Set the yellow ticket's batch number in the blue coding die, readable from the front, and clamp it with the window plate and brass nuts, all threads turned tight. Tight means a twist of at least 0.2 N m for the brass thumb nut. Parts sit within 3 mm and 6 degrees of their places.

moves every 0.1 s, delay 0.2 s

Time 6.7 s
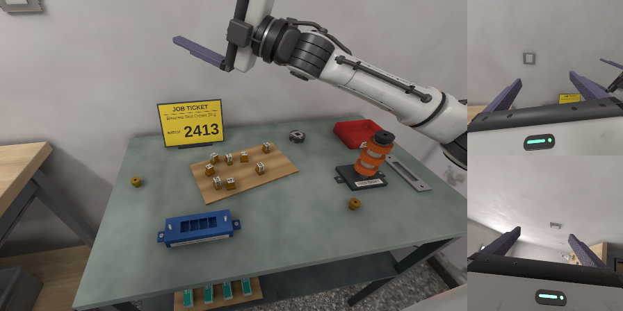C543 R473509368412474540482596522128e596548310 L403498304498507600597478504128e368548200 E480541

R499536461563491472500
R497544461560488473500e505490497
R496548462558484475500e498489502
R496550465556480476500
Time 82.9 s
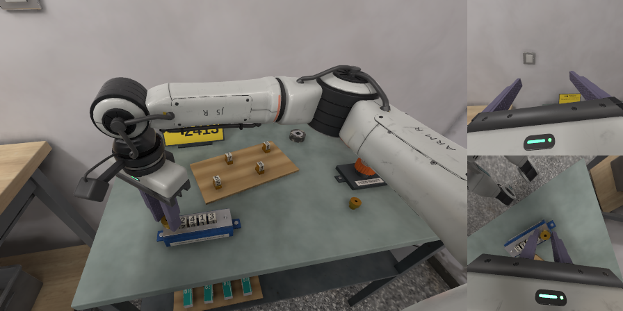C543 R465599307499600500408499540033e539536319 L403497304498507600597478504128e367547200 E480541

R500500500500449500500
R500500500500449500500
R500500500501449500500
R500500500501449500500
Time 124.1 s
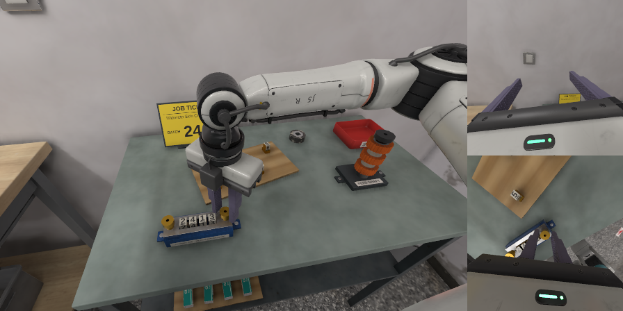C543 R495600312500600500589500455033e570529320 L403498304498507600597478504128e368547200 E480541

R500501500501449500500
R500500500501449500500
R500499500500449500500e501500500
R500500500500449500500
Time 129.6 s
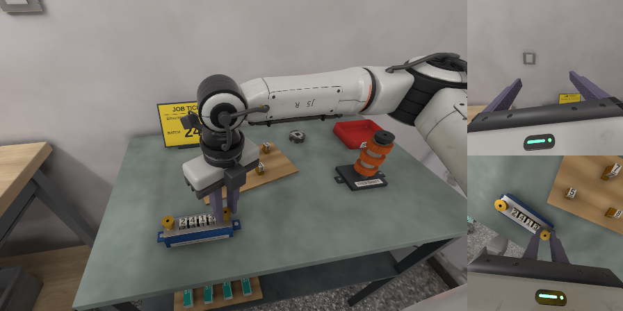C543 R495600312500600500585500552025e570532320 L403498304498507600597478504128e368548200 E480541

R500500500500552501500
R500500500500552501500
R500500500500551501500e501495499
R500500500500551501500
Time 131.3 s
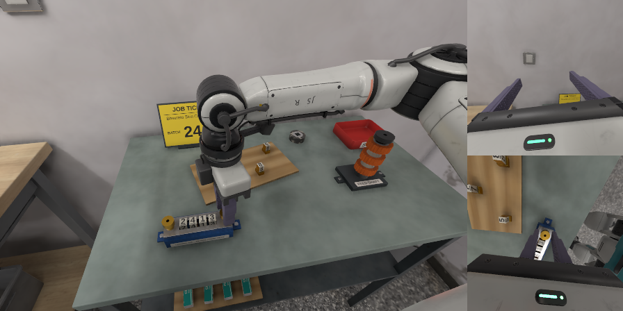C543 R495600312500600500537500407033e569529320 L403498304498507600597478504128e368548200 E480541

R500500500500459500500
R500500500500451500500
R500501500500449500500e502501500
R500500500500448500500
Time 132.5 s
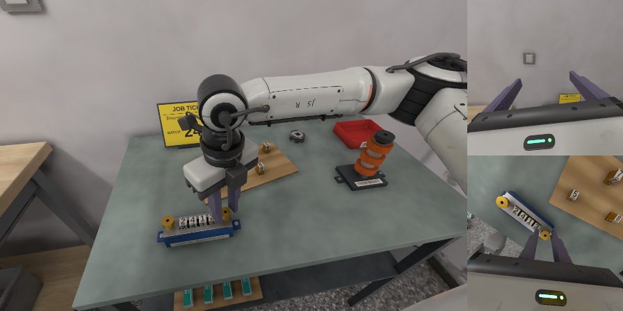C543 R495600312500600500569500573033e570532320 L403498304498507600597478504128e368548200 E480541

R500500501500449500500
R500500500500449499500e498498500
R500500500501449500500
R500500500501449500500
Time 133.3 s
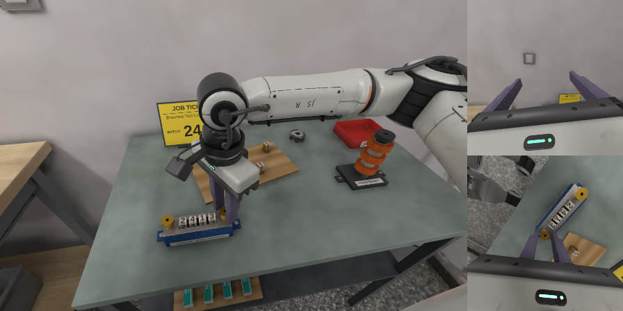C543 R495599312500600500428500569033e570533320 L403498304498507600597478504128e367547200 E480541

R500500500500448500500e501499500
R500500500500449500500
R500500500500453500500
R500500500500471500500
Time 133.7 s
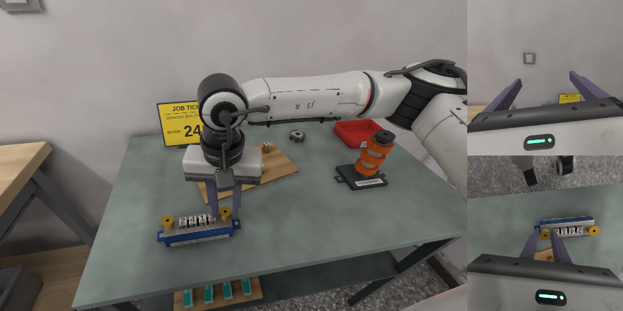C543 R495600312500600500400500497033e570535320 L403498304498507600597478504128e367548200 E480541

R500500500500490499500
hold
R500500500500500500500
hold
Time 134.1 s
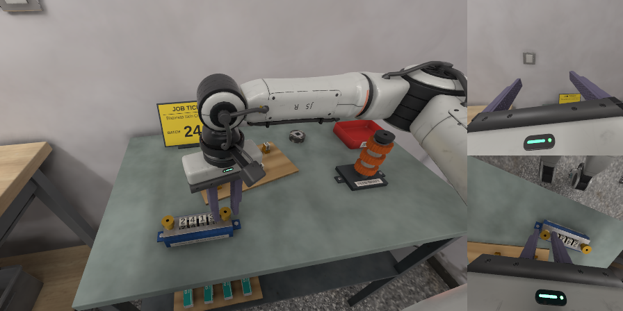C543 R495600312500600500407500462033e570535320 L403498304498507600597478504128e367547200 E480541

R500500500500500500467
hold
hold
hold
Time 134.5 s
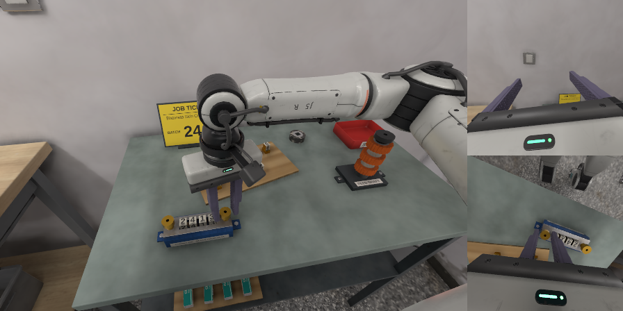C543 R495600312500600500407500462033e570535320 L403498304498507600597478504128e368547200 E480541

R500500500500504500500
R500500500500523500500
R500500500500543500500
R500500500500551500500
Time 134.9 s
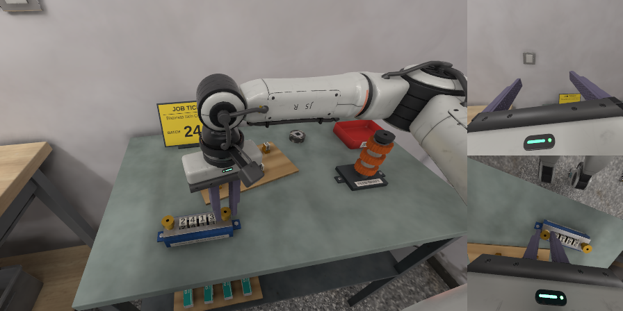C543 R495600312500600500405500469025e569535320 L403498304498507600597478504128e368547200 E480541

R500500500500553500500
R500500500500553501500e501494499
R500500500500553501500
R500500500500554500500
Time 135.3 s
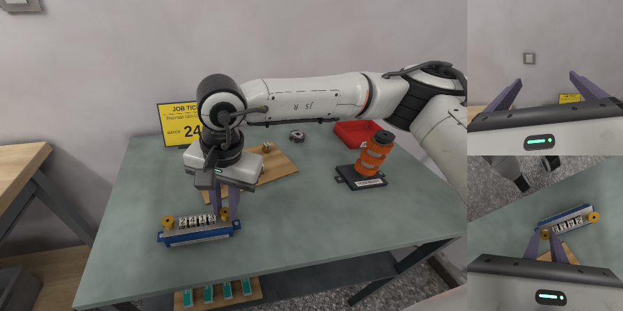C543 R495600312500600500406500535025e569535320 L403498304498507600597478504128e368547200 E480541

R500500500500554500500
R500500500500553501500
R500500500500553501500
R500500500500553500500
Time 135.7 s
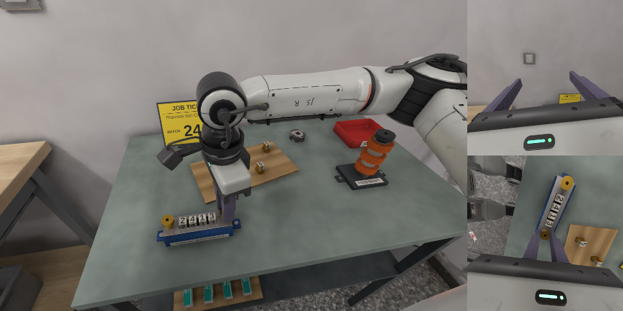C543 R495599312500600500471500596025e570532320 L403497304498507600597478504128e367547201 E480541

R500500500500553500500
R500500500500554500500
R500500500500552500500e500495500
R500500500500543500500
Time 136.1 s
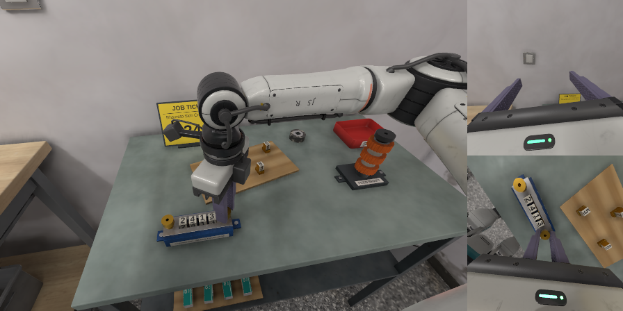C543 R495599312500600500550500587025e570532320 L403497304498507600597478504128e368547201 E480541

R500500500500535500500
R500500500500530500500
R500500500500527500500
R500500500500527500500
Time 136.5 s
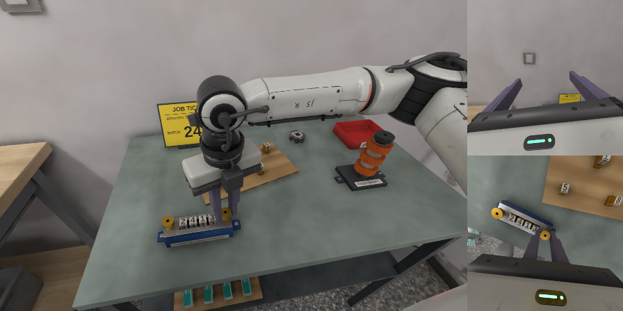C543 R495600312500600500591500541025e570532320 L403498304498507600597477504128e368548200 E480541

R500500500500528500500
R500500501500527500500
R500500500500525500500
R500500500500515500500
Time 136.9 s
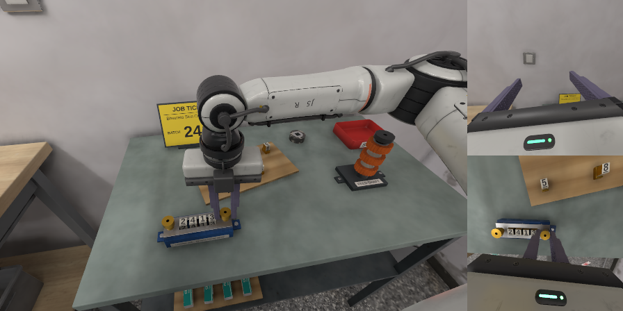C543 R495600312500600500600500501024e570532320 L403498304498507600597478504128e368548200 E480541

hold
R500500500500502500500
hold
R500500500500503500500
R500500500500511500500
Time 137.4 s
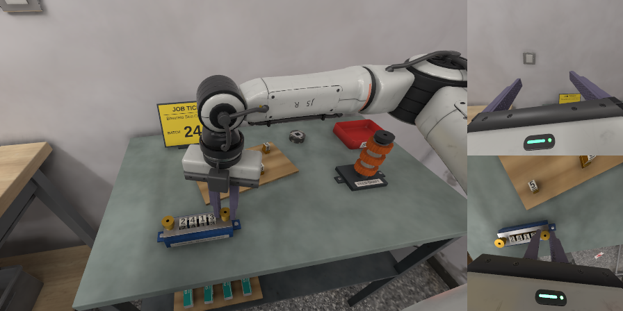C543 R495600312500600500599500484023e569531320 L403498304498507600597478504128e368548200 E480541

R500500500500520500500e501497500
R500500500500523500500
R500500500500522500500
R500500500500515500500
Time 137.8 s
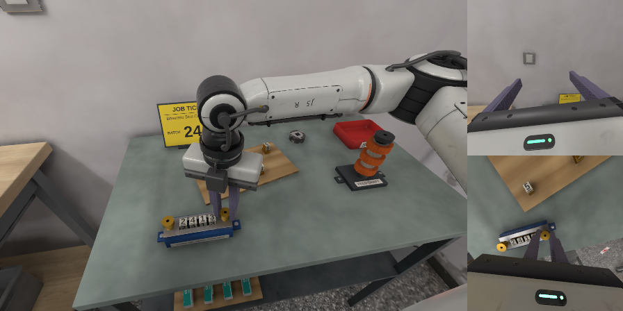C543 R495601312500600500595500470023e569531320 L403499304498507600597478504128e368548199 E480541

hold
hold
R500500500500502500526
hold
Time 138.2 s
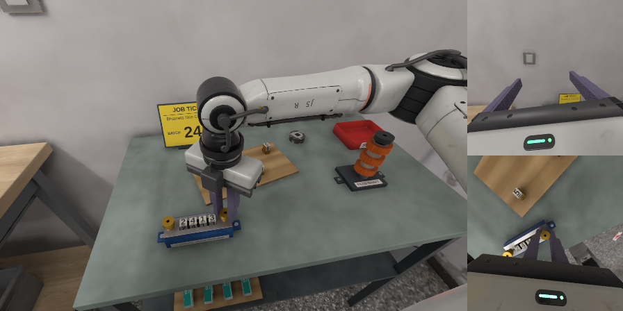C543 R495601312500600500588500452024e569531320 L403499304498507600597478504128e368548199 E480541

hold
hold
hold
hold
R500499500
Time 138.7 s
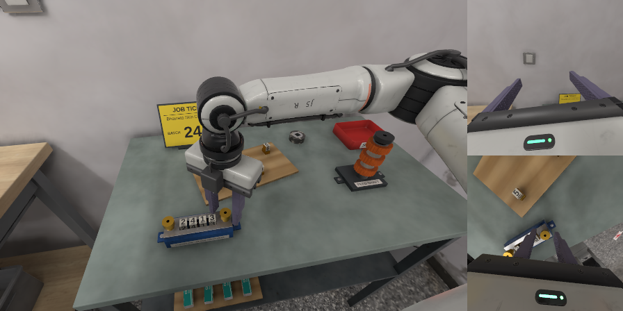C543 R495601312500600500587500451047e569531320 L403499304498507600597478504128e368548199 E480541

R500494500
R501487501
R507477503502500501500
R516470505504500502500
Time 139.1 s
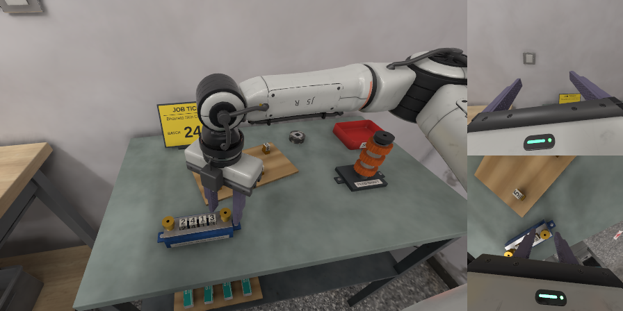C543 R495600312500600500587500450050e569531320 L403499304498507600597478504128e368548199 E480541

R527470509506500503500
R536475513508500503500
R540481515510500504500e547494480
R541485515510500504500e549498476
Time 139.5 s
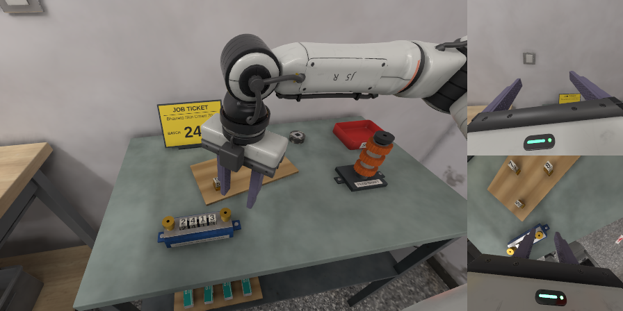C543 R504587315496600508587507451050e579526317 L403499304498507600597478503128e368548199 E480541

R537489513509500503500
R530492511507500502500
R520496508505500501500
R512498505503500501500
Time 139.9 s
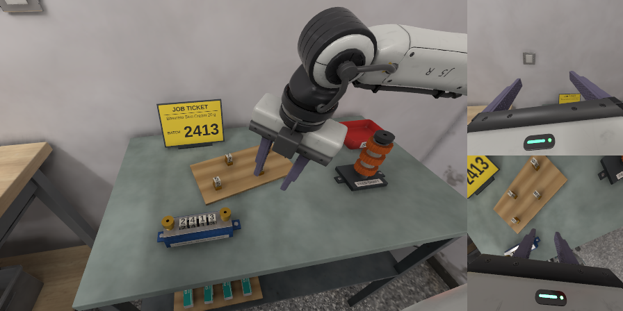C543 R521580321490597522586519453050e600525308 L403498304498507600597478503128e367548200 E480541

R506499502
hold
hold
hold
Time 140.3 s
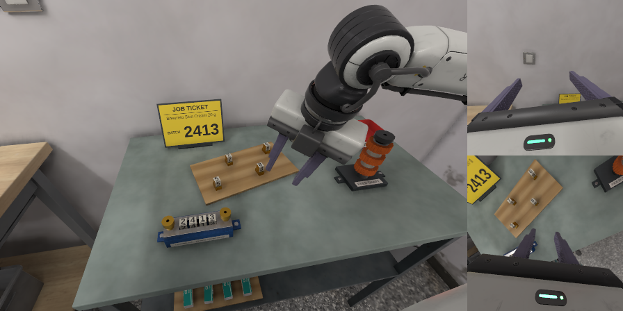C543 R526579323489596526586523453050e607526302 L403498304498507600597478504128e368548200 E480541

hold
hold
hold
hold
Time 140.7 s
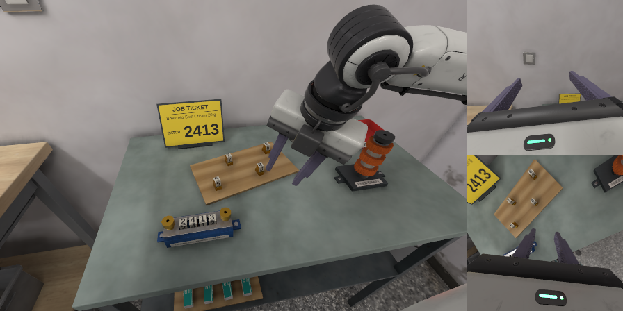C543 R526579323489596526586522453050e607526303 L403498304498507600597478504128e368548200 E480541

hold
hold
hold
hold
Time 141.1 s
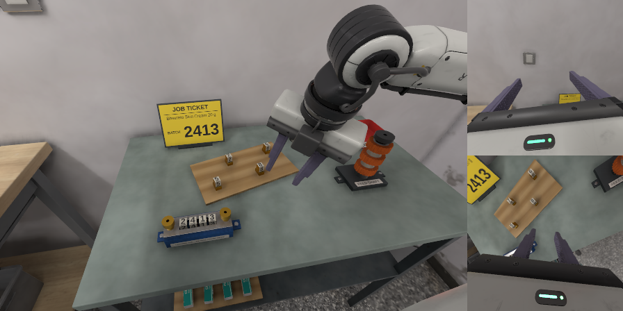C543 R526579323489596526586522453050e607526303 L403498304498507600597478504128e368548200 E480541

done
